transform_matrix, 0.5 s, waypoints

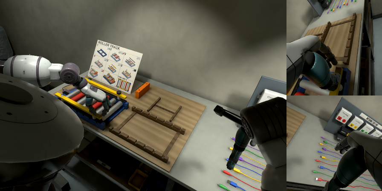R 634 -257 320, 0 0 -100, 100 0 0, 119, tips 21 -14 152, 30 130 154, 6 130 155. L 503 387 128, 0 0 -100, -75 66 0, 27, tips 23 -38 152, 30 -85 154, 6 -86 154. Base. Camera 128 -287 795, 59 56 -59, 72 -70 6
right matrix: 0.000 1.000 0.001 0.634 1.000 0.000 0.001 -0.257 0.001 0.001 -1.000 0.320; gripper: 0.119; thumb: 0.021 -0.014 0.152; index: 0.030 0.130 0.154; middle: 0.006 0.130 0.155
left matrix: -0.661 -0.751 -0.003 0.503 -0.751 0.661 0.001 0.387 0.001 0.003 -1.000 0.128; gripper: 0.027; thumb: 0.023 -0.038 0.152; index: 0.030 -0.085 0.154; middle: 0.006 -0.086 0.154
base: 0.000 0.000 0.000

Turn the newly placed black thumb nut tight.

right matrix: 0.000 1.000 0.000 0.635 1.000 0.000 0.000 -0.256 0.000 0.000 -1.000 0.320
left matrix: -0.659 -0.752 -0.006 0.522 -0.752 0.660 -0.003 0.418 0.006 0.003 -1.000 0.126; gripper: 0.037; thumb: 0.020 -0.028 0.154; middle: 0.006 -0.086 0.155
